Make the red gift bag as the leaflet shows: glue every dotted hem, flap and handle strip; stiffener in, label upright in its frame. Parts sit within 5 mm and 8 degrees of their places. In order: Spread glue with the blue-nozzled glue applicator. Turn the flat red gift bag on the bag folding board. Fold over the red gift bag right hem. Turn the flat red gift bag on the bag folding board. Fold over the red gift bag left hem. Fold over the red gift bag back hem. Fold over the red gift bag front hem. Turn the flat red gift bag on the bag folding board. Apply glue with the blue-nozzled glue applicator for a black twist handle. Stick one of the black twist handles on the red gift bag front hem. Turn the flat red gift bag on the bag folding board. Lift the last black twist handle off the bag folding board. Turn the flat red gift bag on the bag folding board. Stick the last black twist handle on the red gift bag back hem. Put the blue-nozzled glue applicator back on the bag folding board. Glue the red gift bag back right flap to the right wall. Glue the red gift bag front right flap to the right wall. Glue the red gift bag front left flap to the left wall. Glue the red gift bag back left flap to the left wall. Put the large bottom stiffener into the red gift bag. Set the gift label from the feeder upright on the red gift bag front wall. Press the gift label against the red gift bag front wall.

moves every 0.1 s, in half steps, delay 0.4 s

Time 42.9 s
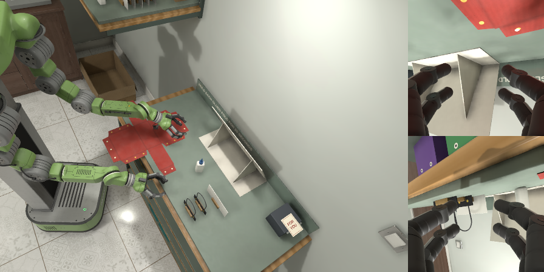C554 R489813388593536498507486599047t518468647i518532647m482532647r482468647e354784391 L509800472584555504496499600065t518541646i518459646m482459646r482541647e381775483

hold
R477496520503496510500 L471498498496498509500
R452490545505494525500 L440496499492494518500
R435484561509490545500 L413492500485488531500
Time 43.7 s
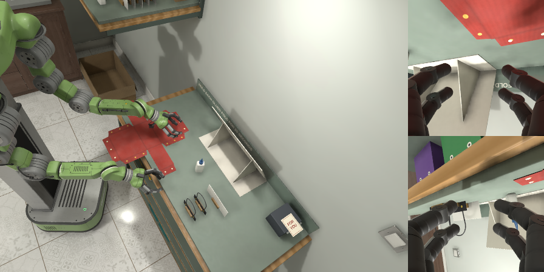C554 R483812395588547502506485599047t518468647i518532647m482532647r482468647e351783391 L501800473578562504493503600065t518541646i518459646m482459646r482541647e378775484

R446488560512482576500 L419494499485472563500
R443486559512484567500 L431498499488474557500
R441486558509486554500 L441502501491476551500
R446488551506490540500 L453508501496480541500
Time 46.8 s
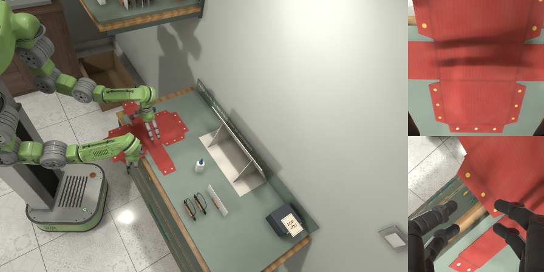C554 R452808426502596529507471595047t518468647i518532647m482532647r482468647e375761396 L461801472500600500447500585126t518600627i518398629m482398629r482603628e386754483

L498552501
L497532499
L497522499
L498516501
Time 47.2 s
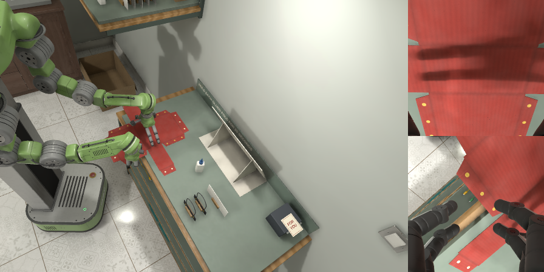C554 R452807426502596529507471595047t518468647i518532647m482532647r482468647e375761396 L461816473500600500447499585126t518601627i518398629m482398629r482603628e385761484

L498512501
L496510500i500501500
Lr500499501
L496510505499504503500
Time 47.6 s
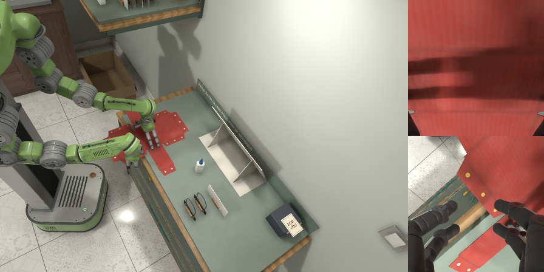C554 R452808426502596529507471595047t518468647i518532647m482532647r482468647e375761396 L461825473500600500447500585126t518601627i518397629m482398629r482603628e385765484

L496510514499512503500r500498501
L494508526501522502500
L492508534501530502500r500497502
L489510538501536502500
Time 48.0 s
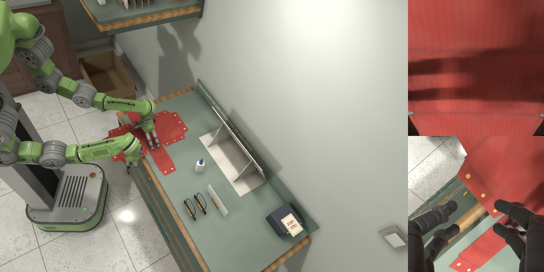C554 R452808426502596529507471595047t518468647i518532647m482532647r482468647e375761396 L461826473501600500447500585126t518601627i518397628m482397628r482604628e384765484

L484510541501540502500
L480510543499542503500i500501501
L480510543499542503500i500502501
L481510540501540502500m500502501
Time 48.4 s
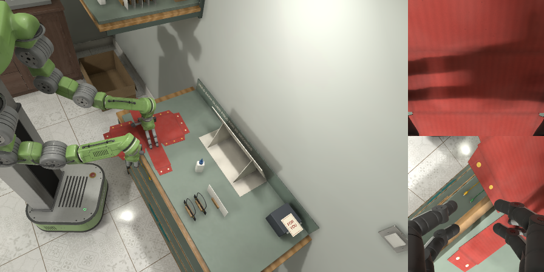C554 R452808426502596529507471595047t518468647i518532647m482532647r482468647e375761396 L461826477501600500459500591126t518601627i518397628m482397628r482602629e384765486

L482510537498538501500t500501500r500499500
L482510533499532503500m500502501r500500499
L485510527501528502500t500499500r500500499
L488512520501520502500t500499500r500502499
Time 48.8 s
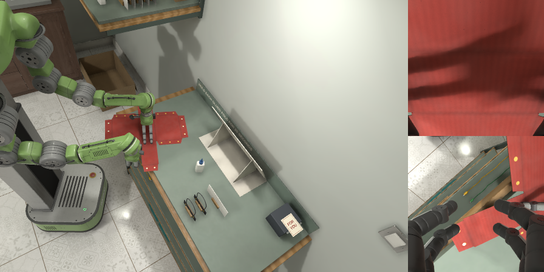C554 R452808426502596529507471595047t518468647i518532647m482532647r482468647e375761396 L459826486500600500487500599126t518601627i518397628m482397628r482602629e382767489

L491512512m500499500
Lm500499499r500502498
Li500500499
Lt500501500
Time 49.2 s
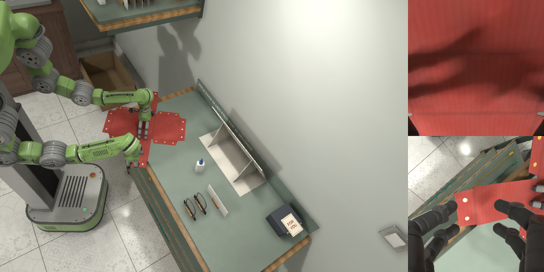C554 R452808426502596529507471595047t518468647i518532647m482532647r482468647e375761396 L457826492501600500509500600126t518601627i518399629m482399629r482600630e379769491

R498508501 L493510504502502508500
R497528502 L495510503503502519500i500499499
R497542502 L497508502503502526500
R497544504500502500500 L498508501505502529500
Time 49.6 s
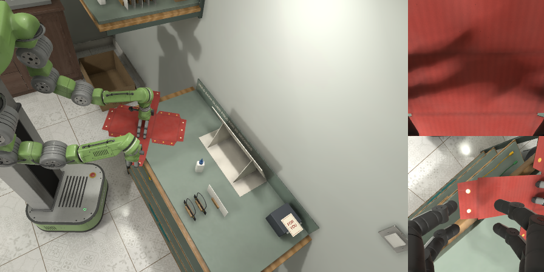C554 R452808426502596529507471595047t518468647i518532647m482532647r482468647e375761396 L457826493501600500512500599126t518600627i518398629m482398629r482602629e379769491

R497542504 L497508499505502529500
R497536504 L497508499503502530500r500501499
R498528501 L496510500502502524500
R500518500
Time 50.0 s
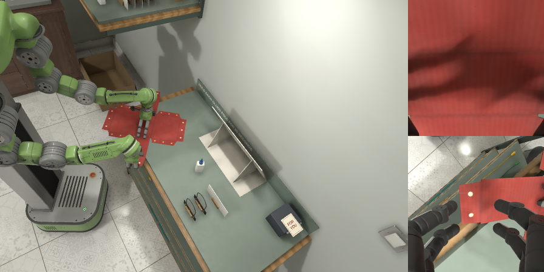C554 R451813426502596529507471595047t518468647i518532647m482532647r482468647e375763396 L456825493491600501513500599126t518601627i518399630m482398628r482602629e385766491

R501510506498500501500
R502500520494500501500 L494512501
R501494527482500501500
R501490527467500502500
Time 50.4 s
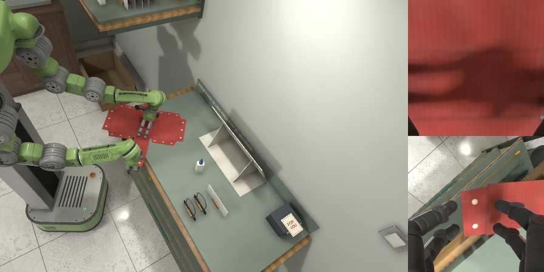C554 R451821427502596529508471595047t518468647i518532647m482532647r482468647e374766396 L456825493474596504513500599126t518601627i518399630m482397628r482603628e396758490

R503488526458500503500 Lm500501501
R503484526454500503500
R503484526452500504500
R503486526454500503500t500501499
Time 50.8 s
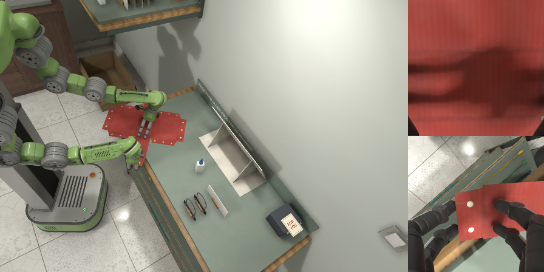C554 R451822430502597523508477597048t518468647i518532647m482532647r482468647e375766398 L456825493473596504513500599126t518601627i518399630m482397628r482603628e397758490

R501490527464500502500
R501494531482500501500 Lm500502502
R501498531500500500500 Lm500503502
R501502531515500498500
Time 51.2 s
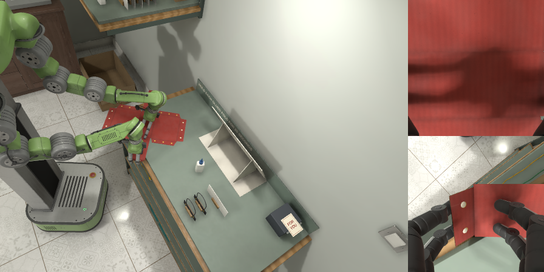C554 R452819434499600490508510599048t518467647i518532647m482532647r482468647e382760408 L456825493473596504513500599126t518601627i518399630m482397628r482603628e397758490

R502506524529500498500
R503508517540500498500 Lm500503502
R500506509542500497500
R500504504535500497500
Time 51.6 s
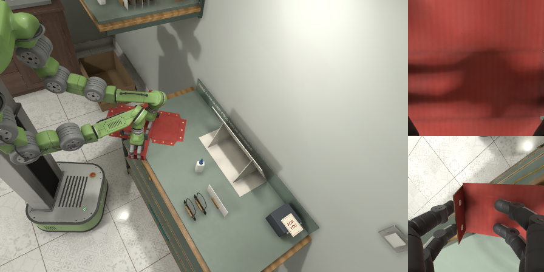C554 R452818440498597475508525596048t518468646i518532647m482532647r482468647e387756416 L456825494473596504513500599126t518601627i518399630m482396627r482602628e397758490

R501502502529500498500
R500502500522500499500
R500500500515500498500 Lr500500501
Rr500501500
